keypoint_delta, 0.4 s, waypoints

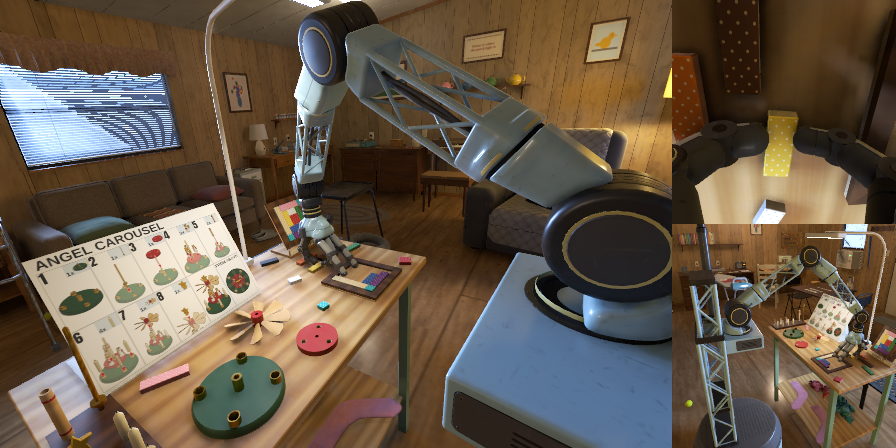R -86 484 923, 6 100 -5, 81 -8 -59, 18, tips 0 -24 157, 30 120 161, 0 17 159, -30 119 161. Base. Camera 493, -2 35 94, 100 7 0

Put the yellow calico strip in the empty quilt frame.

R504462495509498495485502515t500502499i500487508m500496499r500488509
